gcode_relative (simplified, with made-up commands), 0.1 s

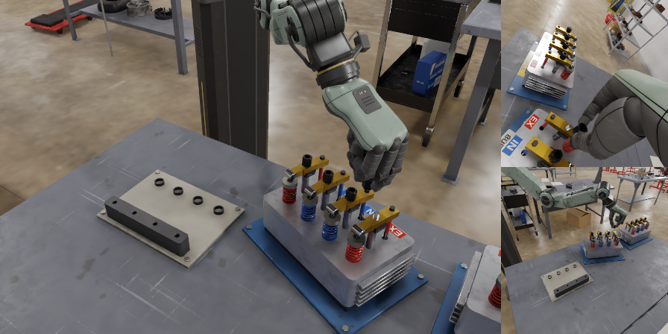R 808 -243 247, 2 0 -100, 99 13 2, 3, tips 20 41 149, 21 72 150, 8 54 75, -13 52 67. Base. Camera 1205 -687 703, -69 39 -61, 50 87 -1

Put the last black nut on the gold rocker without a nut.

G91 G1 X7.6 Y1.6 Z-8.5 A0.0 B-0.2 C0.5 S0.0
